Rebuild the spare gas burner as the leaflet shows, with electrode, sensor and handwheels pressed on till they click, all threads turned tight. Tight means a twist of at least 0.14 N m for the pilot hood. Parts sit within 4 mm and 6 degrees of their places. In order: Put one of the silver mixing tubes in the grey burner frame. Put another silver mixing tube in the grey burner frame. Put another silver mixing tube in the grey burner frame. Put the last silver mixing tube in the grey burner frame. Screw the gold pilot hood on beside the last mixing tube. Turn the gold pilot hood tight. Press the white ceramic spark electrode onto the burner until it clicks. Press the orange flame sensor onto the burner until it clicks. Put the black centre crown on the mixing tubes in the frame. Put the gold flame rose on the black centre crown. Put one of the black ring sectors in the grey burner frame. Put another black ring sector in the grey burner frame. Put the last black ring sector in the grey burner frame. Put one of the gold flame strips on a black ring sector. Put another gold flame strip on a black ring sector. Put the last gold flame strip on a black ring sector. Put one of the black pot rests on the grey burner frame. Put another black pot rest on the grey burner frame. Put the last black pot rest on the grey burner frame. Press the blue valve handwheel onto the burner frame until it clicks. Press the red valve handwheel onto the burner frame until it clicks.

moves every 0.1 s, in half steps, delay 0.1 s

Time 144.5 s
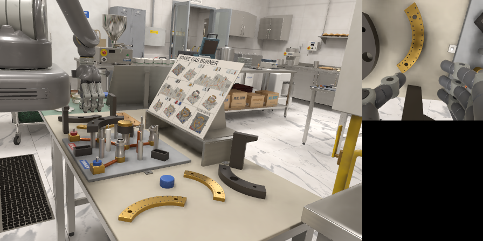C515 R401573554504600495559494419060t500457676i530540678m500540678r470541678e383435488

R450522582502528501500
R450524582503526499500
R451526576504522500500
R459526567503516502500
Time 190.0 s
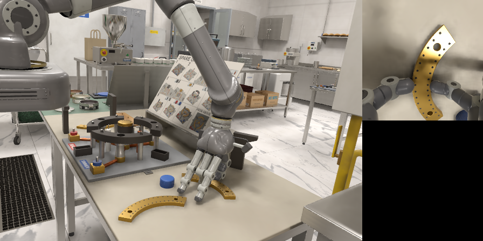C515 R530598445495600494438492422024t500474658i530610669m500522659r470606671e474454473

R500502500r500502499
Ri500498501
hold
R500498500
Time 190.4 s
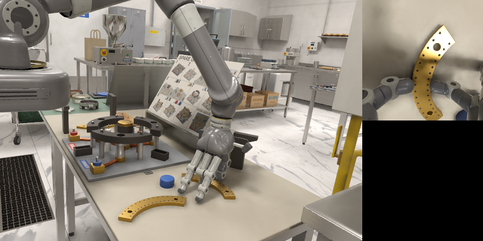C515 R530598445495600494438492422024t500474658i530606671m500522659r470607671e474454473

R500492500i500497502
R500482500
R500470500
R496452502
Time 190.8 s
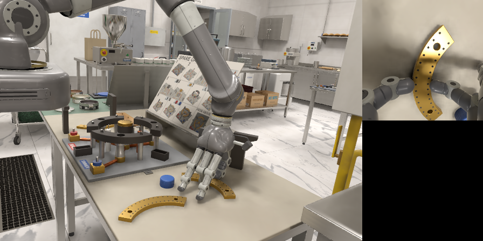C515 R530595445495600494438492422024t500474658i530603673m500522661r470607671e473452473

R490432505t500519489i500501499m500471481
R479422515500496500500
R464426522499488502500
R454436530496480502500i500498501
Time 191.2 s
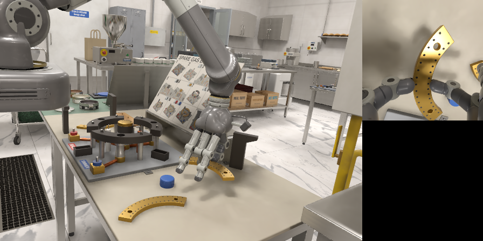C515 R525580448496600494441493419024t500475658i530604672m500522661r470607671e463439473

R447448535496472502500
R441460540496466502500
R438468541496464502500i500497501
R437476543496464502500
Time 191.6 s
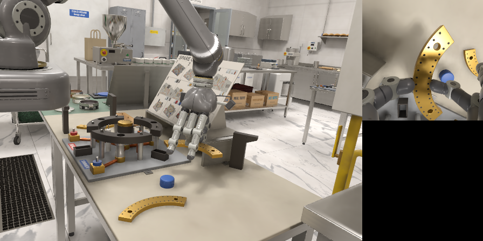C515 R512570456497600491463490408024t500475658i530601674m500522661r470607671e448429475

R435482542496464502500
R434484543496464502500i500496502m500470480
R434486543496464502500
R434488543496464502500
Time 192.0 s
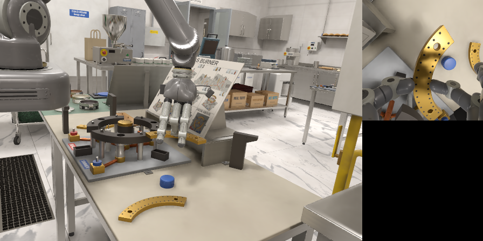C515 R496567467500599487494487401024t500475658i530597676m500522661r470607671e435422475

R434488543497464501500
R431488544497464501500
R431488544497464501500
R434490543497466501500
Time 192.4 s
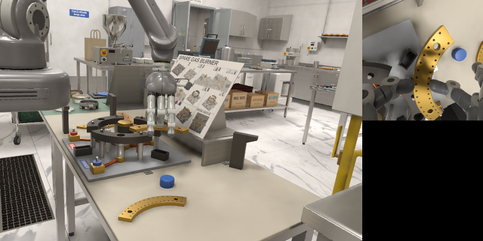C515 R483565476503599486519485403024t500475658i530596676m500522661r470607671e422418474

R434490543497466501500
R434488543496464500500
R432488542496464500500
R432488542498464499500
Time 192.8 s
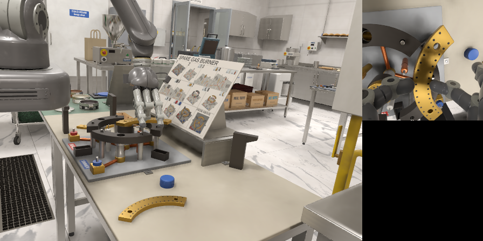C515 R468563485508598484544482412024t500475658i530596676m500522661r470607671e410415472

R434488543498464499500
R435488542496464500500
R434488543497464498500
R434488543498466499500
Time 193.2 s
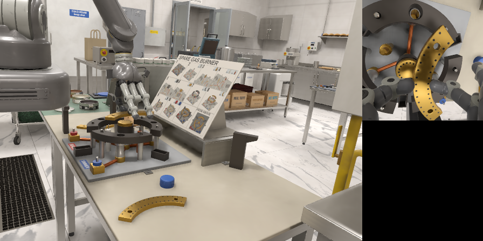C515 R453561495514598485567480429024t500475658i530596676m500522661r470607671e399413469

R432488542498464499500
R432490542498466499500
R431492544498468499500
R435502542498474499500
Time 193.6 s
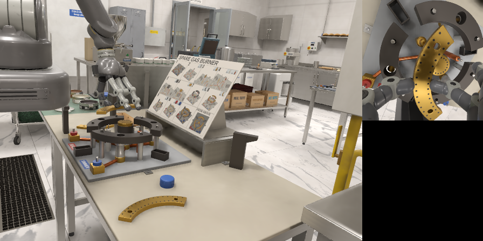C515 R438559505519598488583478449024t500475658i530596676m500522661r470607671e390412466

R443522537500484500500
R459534526500494500500
R481534511
R496522502
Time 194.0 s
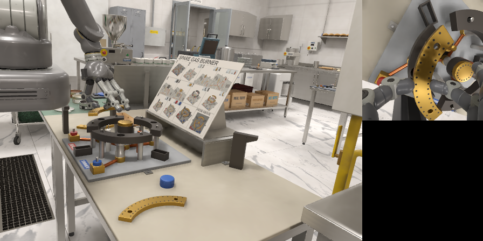C515 R429566511520597489587477456024t500475658i530596676m500522661r470607671e384417471

R501508498
hold
hold
hold
R500500500
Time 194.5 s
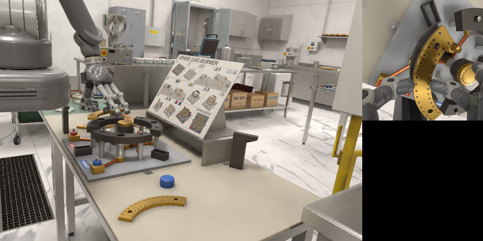C515 R429567511520597489587478455024t500475658i530596676m500522661r470607671e385418472

R500502500
R500502500
R500502500500502500500
R501504498
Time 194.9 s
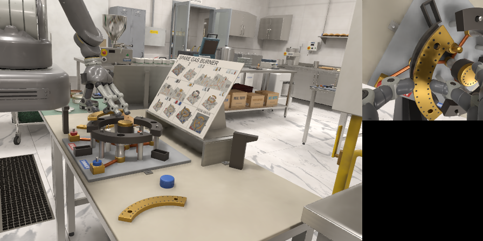C515 R429568511520597489587478455024t500475658i530596676m500522661r470607671e385419473

R499508497
R498508499
R500506500
R500506500
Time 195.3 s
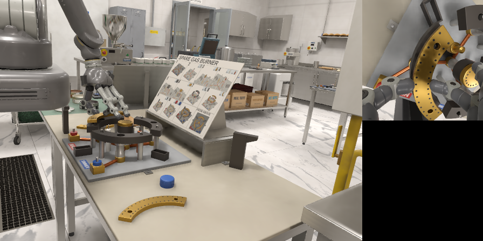C515 R429570511520597489586478455024t500475658i530596676m500522661r470607671e385420474

R500508500
R500508500
R500506500
hold
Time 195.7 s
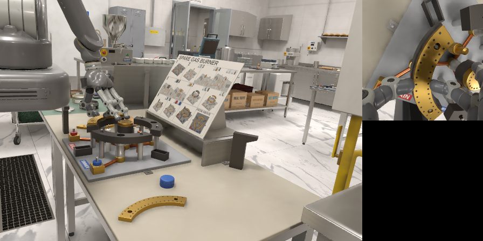C515 R429572511519598489586478455024t500475658i530596676m500522661r470607671e385421476

R500498500
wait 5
R501502498t500513493i500499500m500477486
Rt500504498m500493497
Rt500499500i500501500m500501500r500501500
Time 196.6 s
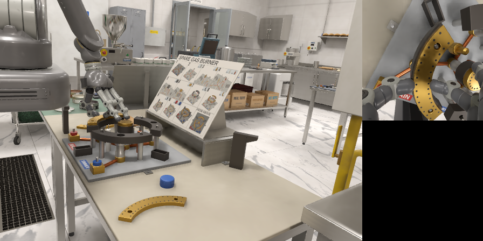C515 R429572511519598490586478455024t500475658i530595676m500522661r470607671e385421476

R501500498t500497500i500501500m500502500
Rt500496500m500504500
R501498498t500495500i500501499m500506500
Rt500493500i500514492m500508499r500509494
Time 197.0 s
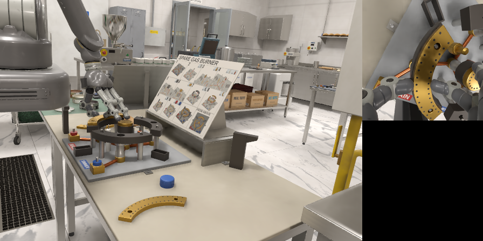C515 R429572511520597489586478455029t500472658i530596676m500525661r470607670e385421475

R500494500t500495500i500517490r500513491
R498482499i500518489r500512491
R502470497i500515489m500501500
R516458482i500512491r500505496
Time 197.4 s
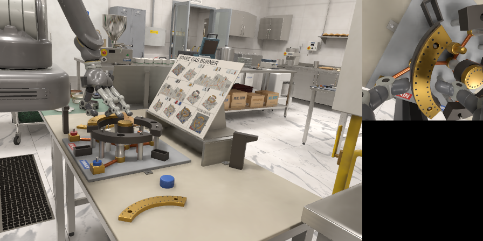C515 R429569511520597489586478455041t500467657i530614666m500531660r470619662e385419473

R534456465499502502500i500508493r500505496
R554474446499506502500
R569496433501510503500i500502498r500503497
R573506428502514504500
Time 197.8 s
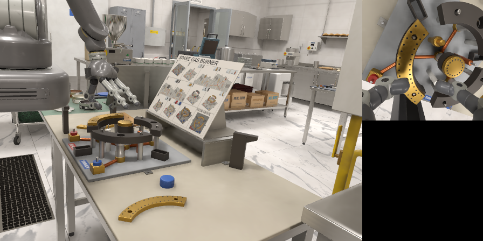C515 R440562500518598489585479451041t500466657i530624658m500531660r470624658e393412466

R576506426502514501500
R574504426502514501500
R571506427502514504500
R572506425502516504500
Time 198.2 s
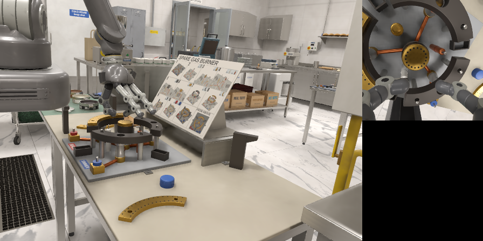C515 R457564483514598489579483442041t500466657i530624657m500531660r470625657e407409464

R571506422502516501500
R570506421502514501500
R568506420503514502500
R564506422503514502500
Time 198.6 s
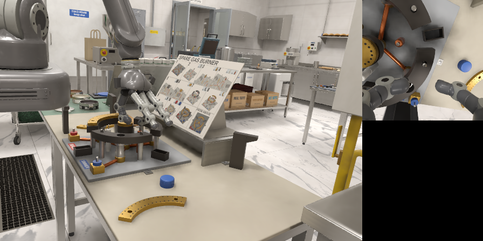C515 R470565468511599490573485434041t500466657i530624657m500531660r470625657e423408459

R561506420502514501500
R556506420502514501500
R553506418503514502500
R552506415503514502500
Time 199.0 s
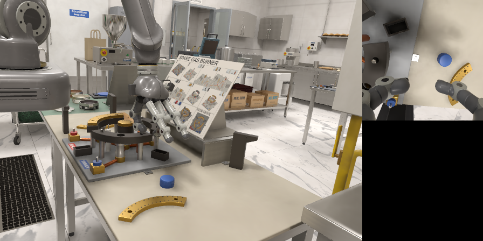C515 R483567450508599491566488426041t500466657i530624657m500531660r470625657e438409451

R549506413502514501500
R546514413502514501500
R546526413502514501500e568524472
R542544424502510501500e576536478
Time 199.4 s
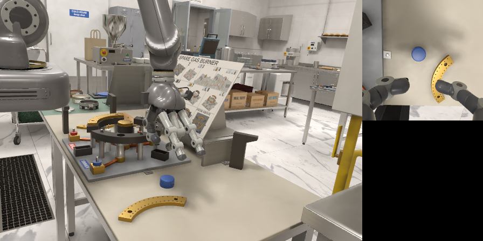C515 R496571428505600493556492418041t500466657i530624657m500531660r470625657e453412443

R531560441502506501500e584542466
R519558463
R508546484
R501526498
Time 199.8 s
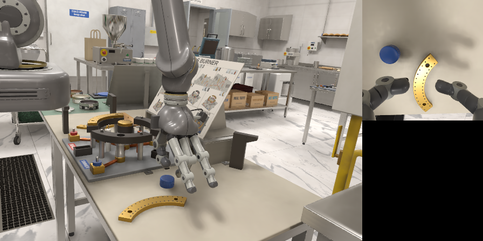C515 R501582419503600494554493416041t500466657i530624657m500531660r470625657e468420436

hold
R500500500
hold
hold
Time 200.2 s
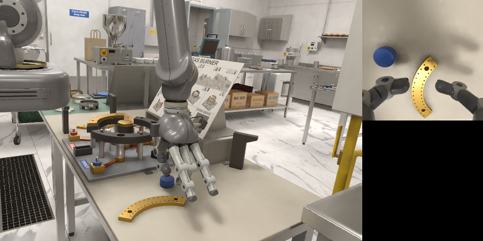C515 R500584419504600494554492416041t500466657i530624657m500531660r470625657e469421435

B494500500
B481500500
B468500501
B465500502
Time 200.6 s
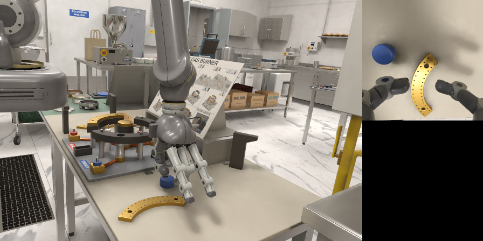C515 R494584415504600493554492416041t500466657i530624657m500531660r470625657e463421432

B472500502
hold
hold
hold
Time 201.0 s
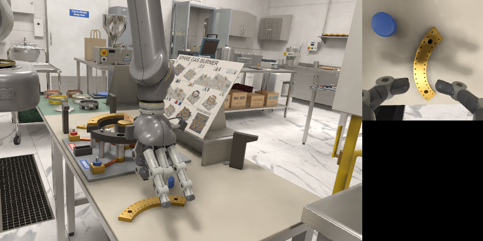C515 R487584412504600494555492417041t500466657i530624657m500531660r470625657e456421428

hold
hold
R500514500 B500500500
R500530500
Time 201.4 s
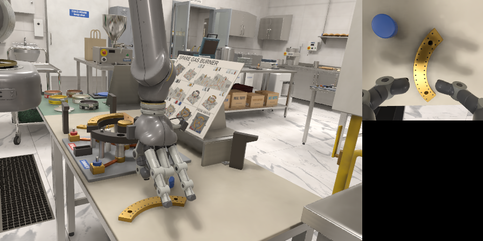C515 R488584412504600494554492416041t500466657i530624657m500531660r470625657e457422428

R499548497
R499558497
R499550497
R500534500
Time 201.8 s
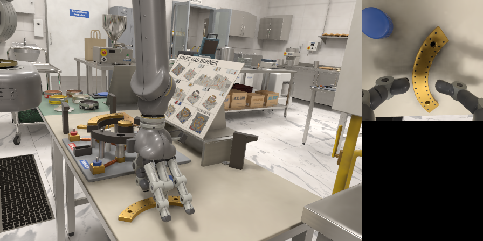C515 R487595411503600493554492416041t500466657i530624657m500531660r470625657e467430424

R498516499
R498504499
hold
hold
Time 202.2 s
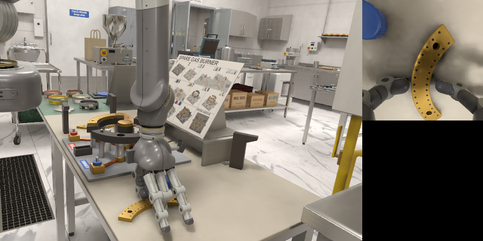C515 R487598411504600493555492417041t500466657i530624657m500531660r470625657e469432422

Rt500505501m500496500
Rt500513501m500488500
Rt500512500m500488500
R500502500t500507500m500489500
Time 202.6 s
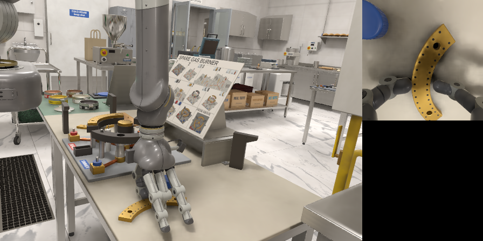C515 R487598411504600494554492416026t500474659i530624657m500524661r470625657e469432422

Rt500501497i500498502m500494495r500498502
Rt500508494i500493506m500482489r500493506
Rt500515490m500473481
Rt500516491i500492506m500474484r500492506
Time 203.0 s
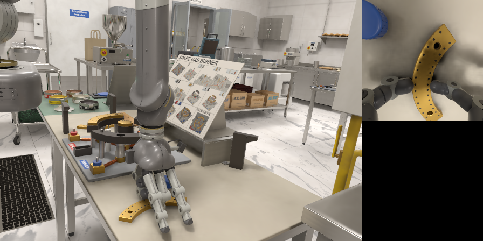C515 R487599411504600494554492416025t500474657i530618662m500522658r470619662e469432422

Rt500520490i500492506m500472484r500492506
Ri500492506m500471484r500492506
Ri500492505r500492505
Ri500492505r500492505
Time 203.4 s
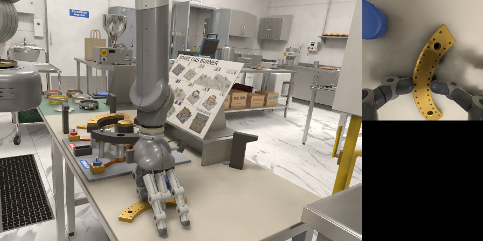C515 R487598411504600494554492416024t500474658i530610668m500522659r470611668e469432422

Ri500492505r500492505
Ri500492505r500492505
Ri500492504r500492505
R500500500
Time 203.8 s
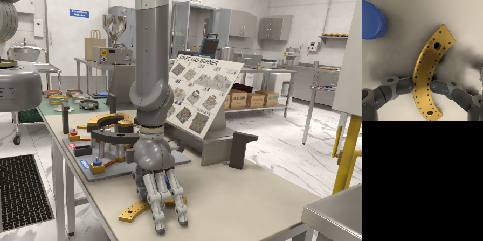C515 R487598411504600493554492416024t500474658i530603672m500522659r470603672e469432422

R500496500r500495502
R499490502i500494503r500497501
R499480502t500519489i500494503m500471482r500497501
R500466500r500496502
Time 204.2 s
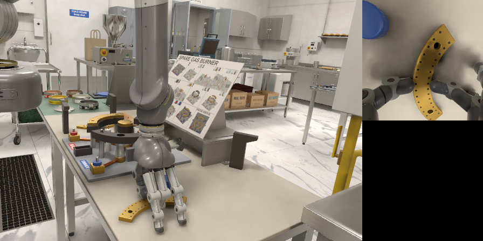C515 R487596411504600493554492417024t500475658i530597675m500522661r470599674e467430423

R500446504
R496430514500498500500
R489428524498480499500
R487438532497462498500
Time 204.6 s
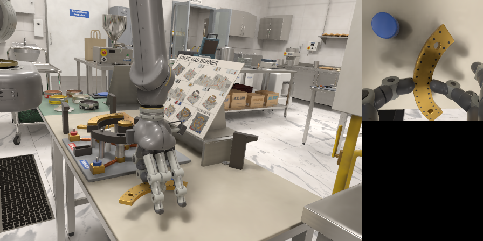C515 R486581415506600494563492423024t500475658i530595676m500522661r470596676e454420429

R485452533497452498500
R484462535498446499500
R484470535498442499500
R483474537497442498500
